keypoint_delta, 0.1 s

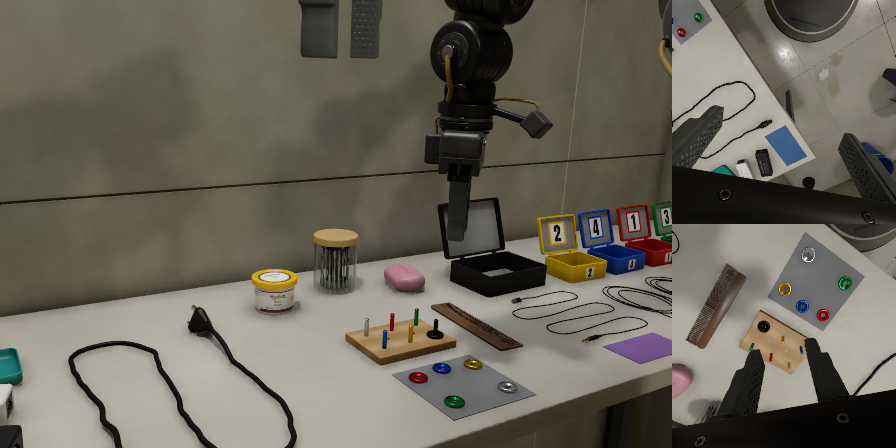R 157 203 801, 0 100 0, -26 0 -97, 40. L 6 -9 460, 0 100 0, -26 0 -97, 110. Camera 385, 1 25 97, 100 -3 0

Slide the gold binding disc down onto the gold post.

R521548488501501500501500500 L500500500
